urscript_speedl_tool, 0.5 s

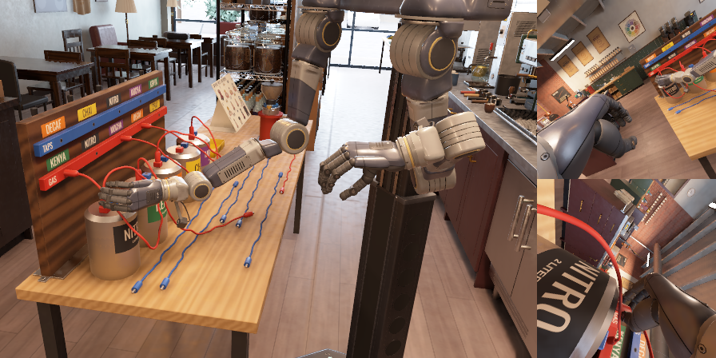R -395 507 1071, -99 4 16, -16 -9 -98, 10, tips 11 35 124, 21 60 127, -1 60 127, -14 55 123, -27 52 109. L 144 336 800, -46 88 13, 88 47 -6, 26, tips 15 -26 124, 21 -67 126, 4 -67 125, -12 -68 122, -28 -69 110. Base. Camera 734, 2 37 93, 100 -4 0

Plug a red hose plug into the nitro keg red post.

speedl(in_tool([-0.036, 0.009, 0.003, -0.03, -0.06, 0.03]), a=5) # right
rq_move(254) # right
set_thumb([-0.001, -0.003, 0.004]) # right
set_index([0.000, 0.000, 0.000]) # right
set_middle([-0.001, 0.005, 0.001]) # right
set_ring([0.000, 0.000, 0.000]) # right
set_little([0.000, 0.000, 0.000]) # right
speedl(in_tool([-0.001, -0.003, 0.002, 0.00, 0.00, 0.00]), a=5) # left
rq_move(186) # left
set_thumb([0.000, 0.000, 0.000]) # left
set_index([0.000, 0.000, 0.000]) # left
set_middle([0.000, 0.000, 0.000]) # left
set_ring([0.000, 0.000, 0.000]) # left
set_little([0.000, 0.000, 0.000]) # left
set_base([0.000, 0.000, 0.000])
